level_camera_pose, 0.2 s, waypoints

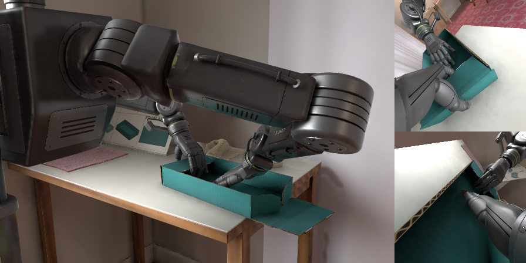R 93 355 835, 4 99 10, -67 -5 74, 25, tips 46 87 62, 22 121 81, 4 129 86, -15 122 82, -33 103 71. L -37 321 967, -6 100 7, -69 -10 71, 39, tips 12 -14 104, 17 -67 105, 3 -64 104, -10 -65 102, -22 -85 87. Base. Camera 1082, 0 20 98, 100 1 0
R523589459504599510433495574025t500500500i500500500m500500500r500500500l500500500 L491580492494600507431490571039t500500500i500500500m500500500r500500500l500500500 B500500500

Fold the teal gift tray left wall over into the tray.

R524591458506600506432500574010i501499501m503478518 L491582492494600506430491571042i500498500m500497500l499502501
